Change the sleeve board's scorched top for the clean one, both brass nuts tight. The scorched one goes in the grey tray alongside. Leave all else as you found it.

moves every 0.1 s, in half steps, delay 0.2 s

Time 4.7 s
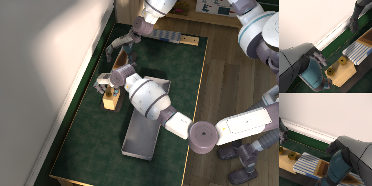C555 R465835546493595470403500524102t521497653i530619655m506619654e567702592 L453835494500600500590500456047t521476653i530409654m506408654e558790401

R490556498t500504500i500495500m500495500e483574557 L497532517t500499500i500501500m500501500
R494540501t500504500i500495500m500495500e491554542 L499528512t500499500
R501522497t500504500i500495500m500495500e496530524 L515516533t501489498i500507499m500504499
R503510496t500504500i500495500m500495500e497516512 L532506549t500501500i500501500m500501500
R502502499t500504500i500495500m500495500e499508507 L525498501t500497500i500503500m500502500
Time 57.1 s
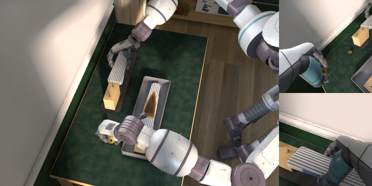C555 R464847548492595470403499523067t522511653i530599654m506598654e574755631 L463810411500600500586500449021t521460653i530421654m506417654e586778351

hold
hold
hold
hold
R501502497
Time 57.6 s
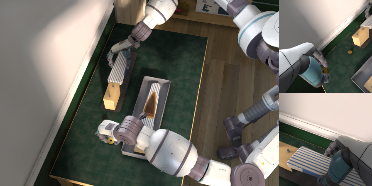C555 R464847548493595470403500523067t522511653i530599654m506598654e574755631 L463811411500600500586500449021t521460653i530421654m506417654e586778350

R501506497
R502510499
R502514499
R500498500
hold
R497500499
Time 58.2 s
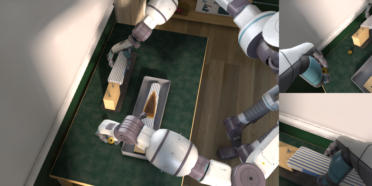C555 R464847548492595470403499523067t522511653i530599654m506598654e574755632 L463810411500600500586500449021t521460653i530421654m506417654e586778351

hold
hold
hold
R499502498t502528497i500484498m500491498 L498504519
R501502497500498500500t501509500i500495500m500497500 L496510542
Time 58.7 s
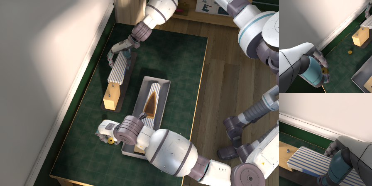C555 R464847548493595470403500523067t522511653i530599654m506598654e574755631 L463810411500600500586500449021t521460653i530421654m506417654e586778351

Rt500499500i500501500m501500500 L494518571
Rm500501500 L491524593e470502534
R499502498 L490528609e462502545
R500502500t500500499i500501500m500501500 L490530618e457506554
R502502510t500498500i500503500m500503500 L490532624e452512563
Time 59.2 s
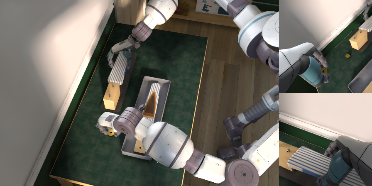C555 R464847548493595470402499522071t522509653i530601655m506600654e574755632 L462814426500600500586500449021t521460653i530421654m506417654e581779356

R504502522500502500500t500495500i500507500m500508500 L489530625e452508567
R507502534t500494500i500509500m500510500 L490532624e457508567
R510500540t500498500i500506500m500507500 L490530624e456508574
R509498533t500501500 L490528624e456510581
R505500524 L490530624e460510583
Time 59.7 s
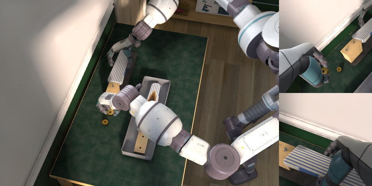C555 R465848552493595470403500523083t521504653i530608655m506608654e577756634 L459823459500600500586500449021t521460653i530421654m506417654e569781373

R502502513 L489532622e461510590
L488532619500502500500e466510591
L491528611e471510589
L493526596e478510579
L494520571e487506557
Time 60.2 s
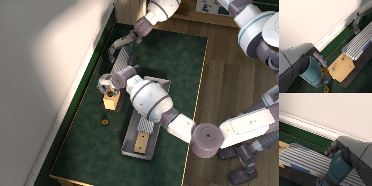C555 R466848558493595470403500523085t521505653i530610655m506610654e581759637 L456831492501600500586499449021t521460653i530421654m506417654e558783397

L497518546
L498508519
L499502503
L500498500501500502500
hold
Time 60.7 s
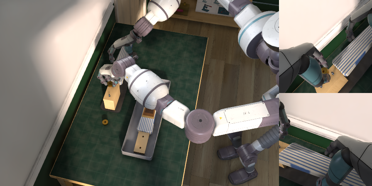C555 R466848558493595470403500523085t521505653i530610655m506610654e581759637 L455837510501600500586499449021t521460653i530421654m506417654e555785411

L504500503
L511506515
L519514526
L515514522
L506512508
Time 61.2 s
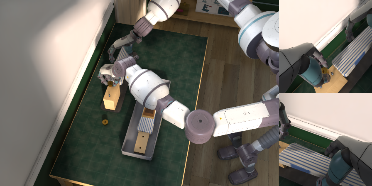C555 R466848558493595470403500523085t521505653i530610655m506610654e581759637 L456837511500600500586500449021t521460653i530421654m506417654e555786411

L502510499
L501512497
L499512498
L500512500
L501510502
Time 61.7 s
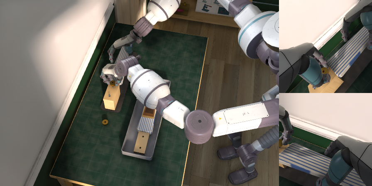C555 R466848558493595470403500523085t521505653i530610655m506610654e581759637 L458841514500600500586500449021t521460653i530421654m506417654e555788412

hold
hold
Rt500504500i500498500m500498500 Lt502483495i499510497m501508497
R500498500500498500500t500507500i500495500m500495500 L500500500500498500500t500494498i500503499m500503499
Rt500507500i500495500 Lt500501500i500499500m500499500
Rt500506500i500495500m500495500
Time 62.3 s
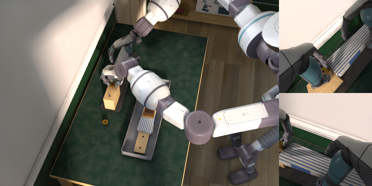C555 R466848558493595470403500523084t521506653i530610655m506610654e581759637 L458842514500600500586500449021t521460653i530421654m506417654e555789412

Rt500500501i500495500m500495500 Lm500499500
Ri500495500m500495500 Lt500501500i500499500
Rt500498500i500495500m500495500 Lt500503500i500497500m500497500
Rt500499500i500495500m500495500 L502498499t500509500i500492500m500493500
Rt500499500i500501500m500495500 L503496496t501509500i500491500
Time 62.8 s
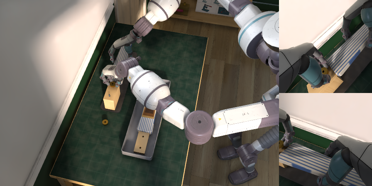C555 R466847558493595470402500522071t521511654i530602655m506602654e581759637 L458842514500600500586500449025t521462653i530419654m505415654e555789412

Ri500502500m500495500 L506492495500502500500i500492500m500497500
Ri500499500m499500500 L516494510i500497500m500501500
Rt501513499i500490499m500498499 L527498525i500502500m500502500
R501502502t502526498i500483498m500494499 L538500524m501503500e498492496
R501504502t502535495i500479497m500489498 L545502510m501505500
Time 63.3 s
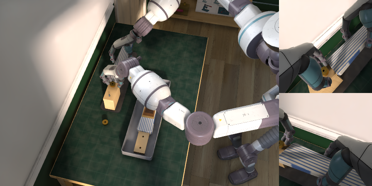C555 R466847558493595470402500522069t521509654i530600655m506596654e581759637 L459841514500600500586500449043t521472653i530409654m505409654e555788411

R502506499t502533495 L542500487m501506499
R502508499t502535494i499477496m500487497 L530502466m500506499
R500510500 L509502454m500506499
R498512501499500498500 L489504450m499504499
L474506450m499500500
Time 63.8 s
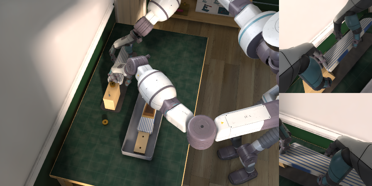C555 R466848558493595470402499522063t522513653i530597655m506596654e581759637 L470841515499600500585501448040t522472653i530412654m507411654e556788404

L470506455m499497501e504496485
R498512501 L463504469m499497501e501496497
L455502479i500497501m500497501e495496513
L454506502
L458504524i500492502
